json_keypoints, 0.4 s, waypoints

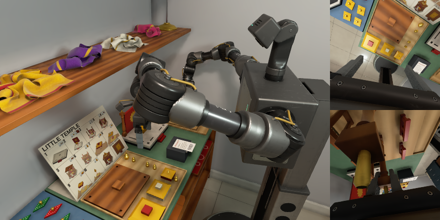R 435 -556 166, 13 56 -82, -97 24 0, 23. L 506 149 355, 0 0 -100, 0 -100 0, 110. Base. Camera 295 819 884, 16 -84 -51, -98 -19 0
{"right": {"points": [418.6, -622.7, 263.9, 455.5, -561.0, 165.4, 413.8, -550.7, 165.6]}, "left": {"points": [505.8, 148.6, 474.6, 505.8, 83.6, 354.6, 505.8, 213.6, 354.6]}, "base": [0.0, 0.0, 0.000]}

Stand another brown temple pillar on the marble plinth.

{"right": {"points": [418.6, -621.5, 281.2, 444.5, -557.3, 182.7, 425.1, -552.5, 182.8]}, "left": {"points": [506.1, 148.9, 474.4, 506.0, 83.9, 354.4, 506.1, 213.9, 354.4]}}
